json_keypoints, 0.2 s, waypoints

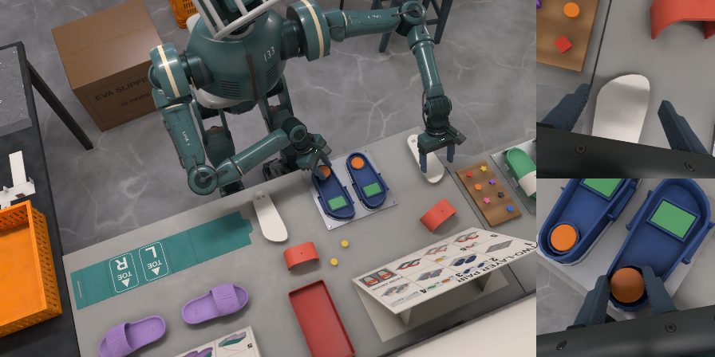R 369 145 57, 38 37 -85, 71 -71 1, 41. L 484 486 58, 47 0 -88, 0 -100 0, 85. Base. Camera 929 -213 1364, -42 12 -90, 36 93 -4
{"right": {"points": [323.3, 100.6, 159.3, 347.3, 166.5, 57.3, 390.2, 123.4, 57.7]}, "left": {"points": [427.1, 485.5, 163.9, 484.0, 433.7, 58.0, 483.6, 538.4, 58.3]}, "base": [0.0, 0.0, 0.000]}

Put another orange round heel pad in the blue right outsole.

{"right": {"points": [324.1, 100.5, 158.5, 349.4, 165.1, 56.5, 389.6, 124.8, 56.9]}, "left": {"points": [427.4, 485.3, 160.8, 484.3, 433.4, 55.0, 483.9, 538.1, 55.2]}, "base": [-0.1, -0.1, 0.000]}
